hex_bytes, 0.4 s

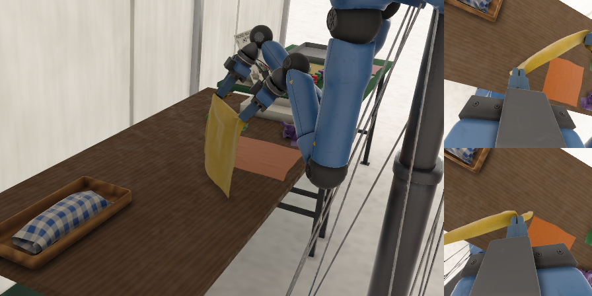R 38 528 1697, -51 86 -1, -21 -11 97, 2. L 108 530 1480, -55 79 27, 30 -12 95, 2. Base. Camera 1632, 3 40 92, 100 -7 0

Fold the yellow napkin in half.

800800800800800800FAE8088087F1800800800F81800800800
